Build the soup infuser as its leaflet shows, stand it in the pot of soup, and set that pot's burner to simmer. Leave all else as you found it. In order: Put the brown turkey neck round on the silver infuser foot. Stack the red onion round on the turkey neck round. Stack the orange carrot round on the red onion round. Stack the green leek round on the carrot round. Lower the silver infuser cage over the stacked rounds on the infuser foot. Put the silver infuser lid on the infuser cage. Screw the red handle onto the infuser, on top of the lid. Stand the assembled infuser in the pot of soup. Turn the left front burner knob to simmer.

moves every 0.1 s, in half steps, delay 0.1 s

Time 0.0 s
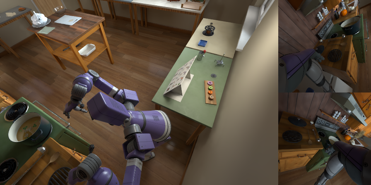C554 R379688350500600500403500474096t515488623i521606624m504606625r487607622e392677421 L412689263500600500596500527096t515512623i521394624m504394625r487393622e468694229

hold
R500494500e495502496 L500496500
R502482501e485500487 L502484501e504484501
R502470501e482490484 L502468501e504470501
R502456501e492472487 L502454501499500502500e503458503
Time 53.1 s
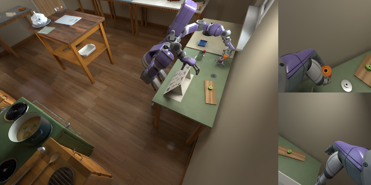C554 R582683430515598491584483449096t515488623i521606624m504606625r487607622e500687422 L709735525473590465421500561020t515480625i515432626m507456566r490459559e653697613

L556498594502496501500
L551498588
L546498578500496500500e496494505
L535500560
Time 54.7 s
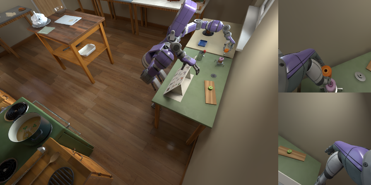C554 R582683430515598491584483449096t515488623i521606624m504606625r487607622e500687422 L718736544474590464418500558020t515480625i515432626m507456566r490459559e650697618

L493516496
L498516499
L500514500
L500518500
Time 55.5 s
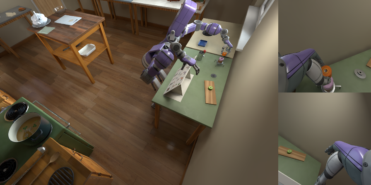C554 R582683430515598491584483449096t515488623i521606624m504606625r487607622e500687422 L717748544474590464419500558020t515480625i515432626m507456566r490459559e650701618

L498546499
L500534500
L500526500t502491498e504500495
L500518500
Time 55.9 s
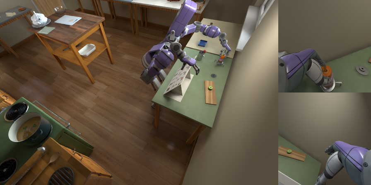C554 R582683430515598491584483449096t515488623i521606624m504606625r487607622e500687422 L717757544474590464419500558020t515480625i515432626m507456566r490459559e650703617

L500508500
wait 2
L500500500
Lt500493499i501506499
Lt500498500i500502500
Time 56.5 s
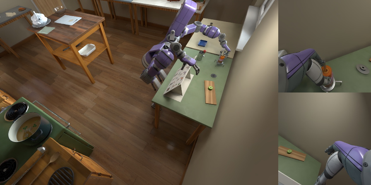C554 R582683430515598491584483449096t515488623i521606624m504606625r487607622e500687422 L717758544474590464418500558020t516480624i515432626m507456566r490459559e650703617

Lt500501500i500499500
Lt500501500i500499500
Lt500502500i500498500
Lt500502500i500498500
Lt500505500i500494500m500500501r500500501
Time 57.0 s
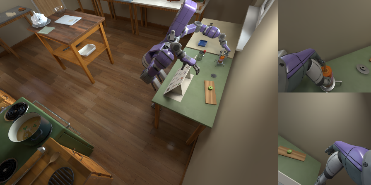C554 R582683430515598491584483449096t515488623i521606624m504606625r487607622e500687422 L717758544474590464419500558024t515482625i515430626m507456566r490459559e650703617

Lt500503500i500494499m500500504r500501504
Lt499500500i501496499m500500506r500501505
Lt500497500m500500506r500501505
hold
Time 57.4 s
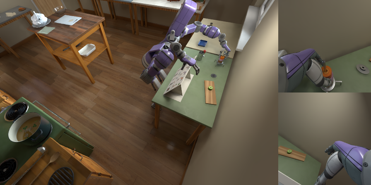C554 R582683430515598491584483449096t515488623i521606624m504606625r487607622e500687422 L717758544474590464419500558029t515484625i515424625m507457571r490460563e650703617

Li500501500r500500502
Lm499500501
hold
Lm500500501
L501498503t500503500i500497500
L504484508t500509500i500491500
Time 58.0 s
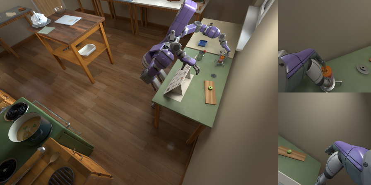C554 R582683430515598491584483449096t515488623i521606624m504606625r487607622e500687422 L717758544474590464419500558027t515482625i515424625m506457574r490460566e650703617

L510464514
L516442522
L517428520
L496440486500502500500
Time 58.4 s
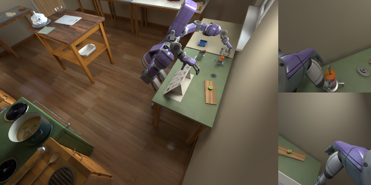C554 R582683430515598491584483449096t515488623i521606624m504606625r487607622e500687422 L720746548474590464418500558039t515490625i515416625m506457574r490460566e650700618

L471458446500506500500
L454488420502508501500
L449508412500506500500
L447518409500506500500e513500479
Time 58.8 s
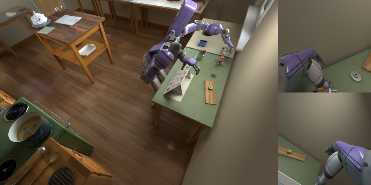C554 R582683429515598491584483449096t515488623i521606624m504606625r487607622e500687422 L712742533473590466421500561039t515491625i515416625m506457574r490460566e651700616

L445520409500506500500e517498472
L444518406500506500500
L444520406498506499500
L447520409498506499500
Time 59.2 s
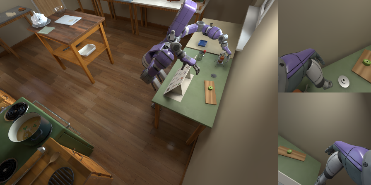C554 R582683430515598491584483449096t515488623i521606624m504606625r487607622e500687422 L700746513472590467424500565039t515491625i515416625m506457574r490460566e655700609

L445520409500508500500
L445518409500506500500e523504442
L445518409500506500500e520504439
L445518409500506500500e519506435
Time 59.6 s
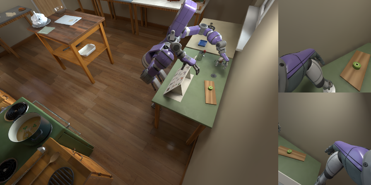C554 R582683430515598491584483449096t515488623i521606624m504606625r487607622e500687422 L688751493470590468427500568039t515491625i515416625m506457574r490460566e660702597

L444520406500506500500
L447520409500506500500
L447516409498506499500
L445520409498506499500e503512419
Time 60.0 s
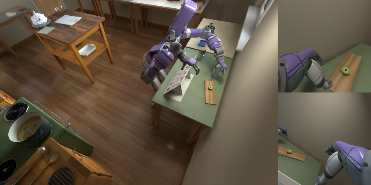C554 R582683430515598491584483449096t515488623i521606624m504606625r487607622e501687422 L675755473468590470431500572039t515491625i515416625m506457574r490460566e663705580

L450522414500506500500
L456538427500506500500
L465554445
L482552471
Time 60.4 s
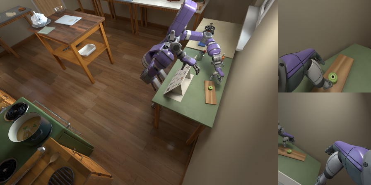C554 R582684429515599491584483449096t515488623i521606624m504606625r487607622e500687422 L666763457467590471433499575039t515491625i515416625m506457574r490460566e661710564

L495540490
L500522500
hold
hold
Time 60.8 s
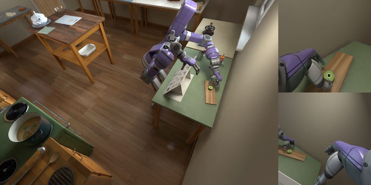C554 R582683430515598491584483449096t515488623i521606624m504606625r487607622e500687422 L665768456467590471433500574039t515491625i515416625m506457574r490460566e660713563

L500500500
L500502500t500496500i500503500
L499512497t500494500i500505500
L497524495i500505500
L494534494t500496500i500505500
L492540493t500497500i500505500e494514487
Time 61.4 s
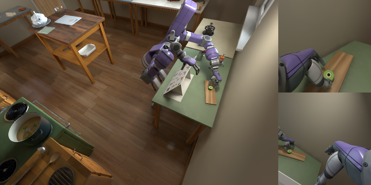C554 R582683430515598491584483449096t515488623i521606624m504606625r487607622e500687422 L665772455467590471433500574032t515485625i515421625m506457574r490460566e659716562

L496536494t500497500i500505500
L497526495t500496500i500504500
L497516497t500496500i500504500
Lt500496500i500504500
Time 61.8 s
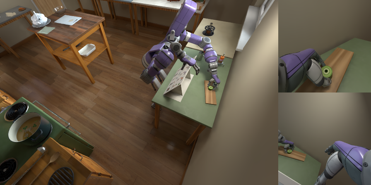C554 R582683430515598491584483449096t515488623i521606624m504606625r487607622e500687422 L663779454467590471433500575025t515482625i515426625m506457574r490460566e658718560

Lt500495500i500504500
Lt500498500i500501500
Lt500494499i500505499m500500498r500500498
Lt500495499m500500497r500500497
Lt500493499i500507499m500500497
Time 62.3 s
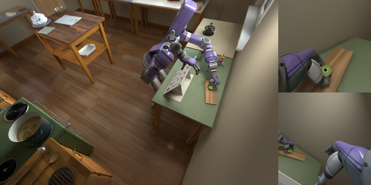C554 R582683430515598491584483449096t515488623i521606624m504606625r487607622e500687422 L663779454467590471433500574022t515479625i515428625m507456573r490460564e658718560

Li501507499m500500497r500500497
L500498500m500500497r500500497
L501482503m500500497
L503462503
L509442511t501494499m500500498r500499498
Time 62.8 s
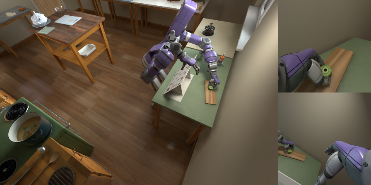C554 R582683430515598491584483449096t515488623i521606624m504606625r487607622e500687422 L663776454467590471433500574021t515479625i515429625m507456568r490460561e659716561

L515432524
L528432545500498500500
L538438563500496500500e514460561
L546444574500494500500e510458573
